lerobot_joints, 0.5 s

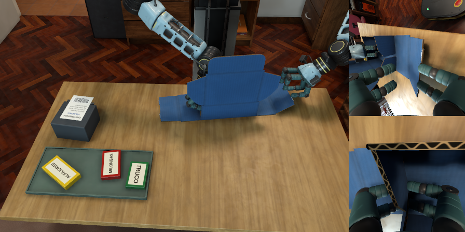R joints 79 19 -114 80 81 -65 -31, 473 -89 -5, 1 -8 -100, -11 99 -8, 0, tips 19 -7 107, 19 6 106, -19 6 106, -19 -8 107. L joints 56 68 -87 96 127 -45 -86, 436 213 51, 8 -71 -70, -8 69 -72, 36, tips 19 26 110, 19 -26 111, -19 -27 111, -19 27 111. Torso joints 714. Base. Camera 1279 -147 802, -69 -4 -73, -3 100 -2
{"right_j1.pos": 79.4, "right_j2.pos": 19.2, "right_j3.pos": -113.9, "right_j4.pos": 80.1, "right_j5.pos": 81.0, "right_j6.pos": -65.2, "right_j7.pos": -30.5, "right_grip.pos": 0, "right_thumb_x.pos": 18.6, "right_thumb_y.pos": -7.5, "right_thumb_z.pos": 107.3, "right_index_x.pos": 18.6, "right_index_y.pos": 6.5, "right_index_z.pos": 106.2, "right_middle_x.pos": -18.6, "right_middle_y.pos": 6.2, "right_middle_z.pos": 105.8, "right_ring_x.pos": -18.6, "right_ring_y.pos": -7.9, "right_ring_z.pos": 106.6, "left_j1.pos": 55.9, "left_j2.pos": 68.5, "left_j3.pos": -87.2, "left_j4.pos": 95.6, "left_j5.pos": 126.9, "left_j6.pos": -45.3, "left_j7.pos": -85.9, "left_grip.pos": 32, "left_thumb_x.pos": 18.7, "left_thumb_y.pos": 25.9, "left_thumb_z.pos": 110.3, "left_index_x.pos": 18.6, "left_index_y.pos": -26.4, "left_index_z.pos": 110.8, "left_middle_x.pos": -18.6, "left_middle_y.pos": -26.5, "left_middle_z.pos": 110.8, "left_ring_x.pos": -18.6, "left_ring_y.pos": 26.9, "left_ring_z.pos": 111.2, "t1.pos": 714.3, "forward.pos": 0.0, "left.pos": 0.0, "turn_left.pos": 0.0}

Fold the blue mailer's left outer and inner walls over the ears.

{"right_j1.pos": 78.6, "right_j2.pos": 18.5, "right_j3.pos": -114.2, "right_j4.pos": 79.0, "right_j5.pos": 80.9, "right_j6.pos": -64.8, "right_j7.pos": -30.7, "right_grip.pos": 0, "right_thumb_x.pos": 18.6, "right_thumb_y.pos": -4.0, "right_thumb_z.pos": 105.7, "right_index_x.pos": 18.6, "right_index_y.pos": 2.2, "right_index_z.pos": 104.6, "right_middle_x.pos": -18.6, "right_middle_y.pos": 2.8, "right_middle_z.pos": 105.7, "right_ring_x.pos": -18.6, "right_ring_y.pos": -3.0, "right_ring_z.pos": 105.2, "left_j1.pos": 62.0, "left_j2.pos": 70.3, "left_j3.pos": -89.0, "left_j4.pos": 101.7, "left_j5.pos": 125.7, "left_j6.pos": -45.1, "left_j7.pos": -79.3, "left_grip.pos": 35, "left_thumb_x.pos": 18.7, "left_thumb_y.pos": 28.9, "left_thumb_z.pos": 113.3, "left_index_x.pos": 18.6, "left_index_y.pos": -26.1, "left_index_z.pos": 111.4, "left_middle_x.pos": -18.6, "left_middle_y.pos": -26.1, "left_middle_z.pos": 111.1, "left_ring_x.pos": -18.6, "left_ring_y.pos": 25.1, "left_ring_z.pos": 109.3, "t1.pos": 713.4, "forward.pos": 0.0, "left.pos": 0.1, "turn_left.pos": 0.0}
